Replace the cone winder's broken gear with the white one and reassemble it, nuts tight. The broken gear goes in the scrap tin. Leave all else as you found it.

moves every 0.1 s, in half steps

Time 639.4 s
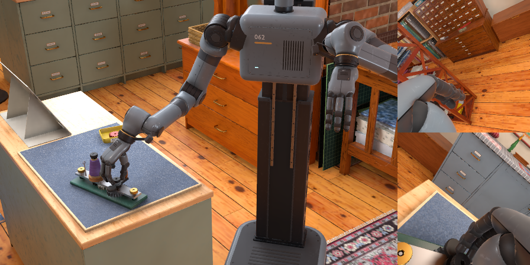C527 R420753663499600500417499445022t517528624i525566625m506566624r487540567e489714756 L587668593501600501529499596096t517513622i529394623m506393625r482393621e668665652

Rt501512497i499493498m500497498r500500497
R500500502498508500500t500507498i500495498m500498499
R498500502498548500500t500508498i499494498m500497499r500500497
R498500502500592500500r500500497e526524400
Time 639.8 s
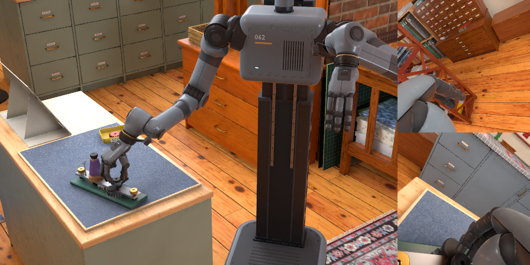C527 R420753663501600499406500467020t516528623i525565624m506565623r487540563e492716752 L587668593501600501529499596096t517513622i529394623m506393625r482393621e668665652

R500500502502612500500t501510498
R500500500502618502500t501511498i500494499r500500497
R500500502502618502500t502512497i499493499m500497500
R500500502502616502500t502513496m500497499r500500497e487470359
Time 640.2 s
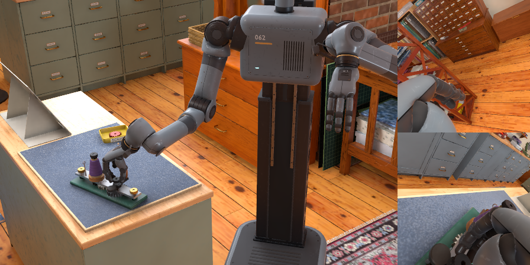C527 R419753663500600498414501552019t515529623i525564625m506565624r487540560e498718728 L587668593501600501529499596096t517513622i529394623m506393625r482393621e668665652

R500500502502616500500r500501498
R500500504502610500500t502512497r500501498
R502500504502568500500t503512497i500494498
R502498504502524500500t502509498i500496499
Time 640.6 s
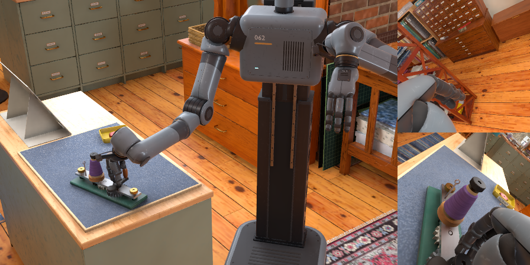C527 R419754663500600499461501592019t515529623i525564625m506565624r487541558e495711707 L587668593501600501529499596096t517513622i529394623m506393625r482393621e668665652

Rt501503500i500498500m500499500
R502500504500492500500t500499500i500501500m500501500r500500501
R502500504500450500500t500499500i500501500
R502500504498406500500t500499500i500502500m500502500e506532574
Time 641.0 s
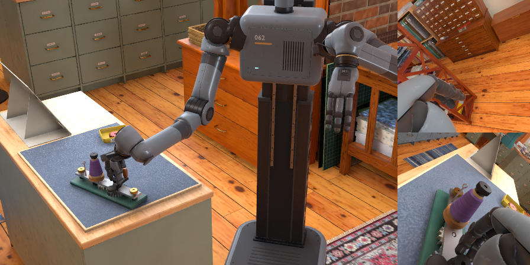C527 R419753663500600499440501580023t515526624i525565625m506566624r487541558e495713710 L587668593501600501529499596096t517513622i529394623m506393625r482393621e668665652

R504502504498388500500t500498500i500502500m500503500
R504502506498384500500i500502500
R502500504498384500500m500501500e484510602
R502502502498382500500m500499500
